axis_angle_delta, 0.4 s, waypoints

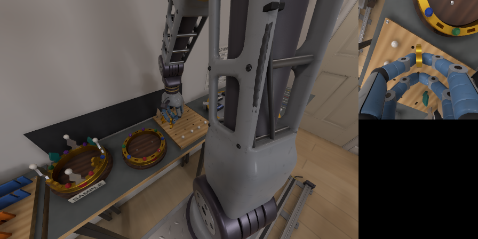R 682 -116 102, 0 -1 -100, 85 52 0, 2, tips 18 -8 146, 18 11 147, -18 6 146, -18 -4 146. Camera 301 139 487, 60 -46 -65, -61 -79 0

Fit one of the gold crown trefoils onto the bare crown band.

position: -4.1 8.5 -0.9; rotation: 0.04 0.01 1.00 12.7; gripper: 0.0; thumb: 0.0 1.4 -0.7; index: 0.0 -2.1 -1.0; middle: 0.0 -1.7 -0.9; ring: 0.0 1.7 -0.9
